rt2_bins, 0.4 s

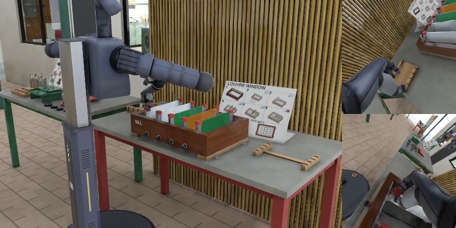R 288 42 166, -2 2 -100, -23 97 3, 8, tips 15 31 124, 15 62 125, 7 45 63, -10 43 56, -22 42 51. L 340 419 329, 0 0 -100, -96 30 0, 20, tips 15 -22 124, 15 -72 126, 6 -44 74, -10 -40 66, -22 -40 59. Base. Camera -621 -1609 683, 52 81 -28, 84 -54 -1

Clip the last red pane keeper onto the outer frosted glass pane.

0 128 128 128 128 128 128 223 125 98 141 123 157 142 128 128 128 128 128 128 128 128 128 128 128 128 128 128 128 202 128 128 128 128 128 128 128 128 128 128 128 128 128 128 128 128 128 128
